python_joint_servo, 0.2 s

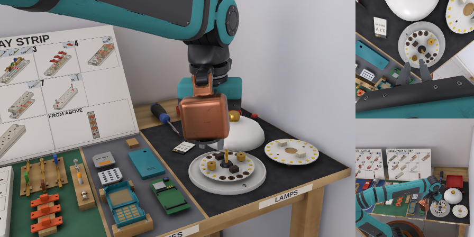R joints -4 -18 125 0 73 159, 457 27 78, 0 0 -100, 42 -91 0, 24. Camera -18 -269 369, 72 57 -39, 60 -80 -7
arm.servo_j([-0.069, -0.315, 2.182, 0.000, 1.276, 2.775])
arm.gripper.move(0.024)

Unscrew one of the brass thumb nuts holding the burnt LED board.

arm.servo_j([-0.068, -0.316, 2.194, 0.001, 1.266, 2.922])
